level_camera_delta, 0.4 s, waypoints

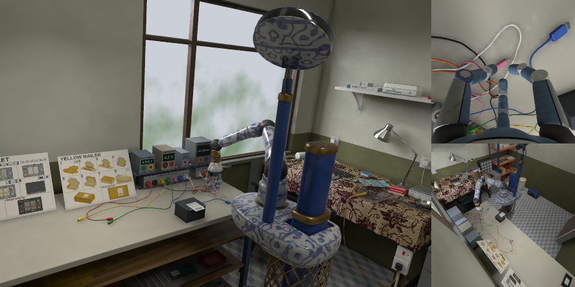R 60 756 1830, 5 100 -7, -35 -4 -94, 24, tips 0 -20 147, 17 10 147, -18 10 147. Base. Camera 818, 2 26 97, 100 -9 0

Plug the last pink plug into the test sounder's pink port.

R502542498500501501501t500500501i500500500m500500500 B500500500
